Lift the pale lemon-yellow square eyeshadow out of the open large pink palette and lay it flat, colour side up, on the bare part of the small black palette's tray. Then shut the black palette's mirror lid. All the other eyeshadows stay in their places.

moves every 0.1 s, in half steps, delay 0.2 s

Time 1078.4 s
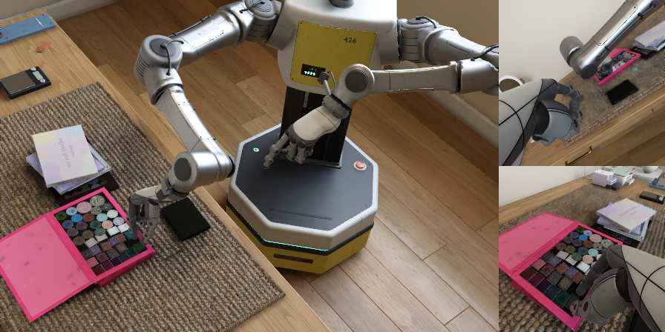C547 R458821486488588455422520559003t516537634i517565635m506547581r489543572e461766579 L545786521486598489577518561000t527415602i531381631m506456571r490459563e661736555

hold
hold
hold
hold
L501498502
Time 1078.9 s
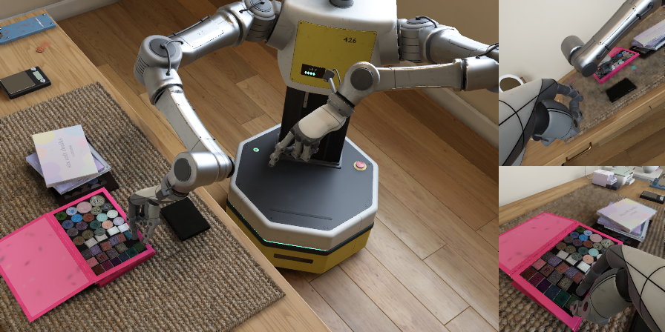C547 R458821486488588454422520559003t516537634i517565635m506547581r489543572e461766579 L546786522487599490577517561000t527415602i531381631m506456571r490459563e661736555

L499498503
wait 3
R503500501
R502500499
R502502499
hold
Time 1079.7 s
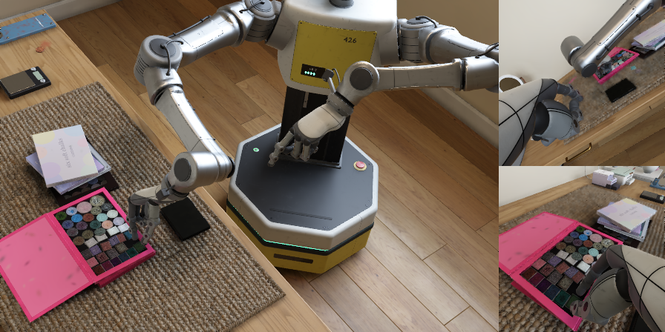C547 R458821486488588454422520559003t516537634i517565635m506547581r489543572e461766579 L546786522487599490577517561000t527415602i531381631m506456571r490459563e661736555

R501502502
R500502500
hold
hold
hold
